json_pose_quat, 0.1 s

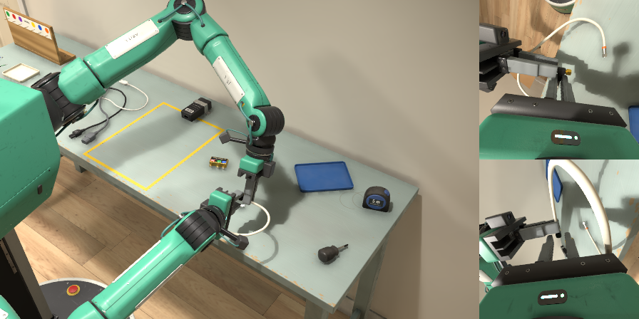R 550 318 931, -1 94 -35, -7 -35 -93, 24. L 574 339 929, -3 -36 -93, -3 93 -36, 8. Camera 991 -479 1836, -36 67 -65, 88 47 -1
{"right": {"position": [0.550, 0.318, 0.931], "rotation": [0.568, -0.822, 0.026, 0.024], "gripper": 0.024}, "left": {"position": [0.574, 0.339, 0.929], "rotation": [0.018, 0.014, -0.983, 0.183], "gripper": 0.008}}

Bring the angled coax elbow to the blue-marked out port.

{"right": {"position": [0.552, 0.329, 0.926], "rotation": [0.568, -0.822, 0.029, 0.019]}, "left": {"gripper": 0.000}}
